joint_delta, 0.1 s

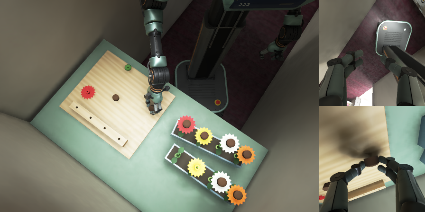R joints -28 24 104 6 -55 -21, 341 -393 48, 37 -19 -91, 79 57 21, 27, tips 0 -22 146, 12 22 147, -12 21 146. L joints -59 3 114 0 -55 93, 54 254 12, 0 3 -100, 1 -100 -3, 39, tips 0 29 145, 12 -28 147, -12 -28 147. Torso joints 932. Base. Camera 626 -365 1168, -25 1 -97, 2 100 1

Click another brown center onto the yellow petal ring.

R482429496324551552485t500503499i500495499m500500500 L500500500500500500501t500501501i500500500m500500500 B500500500
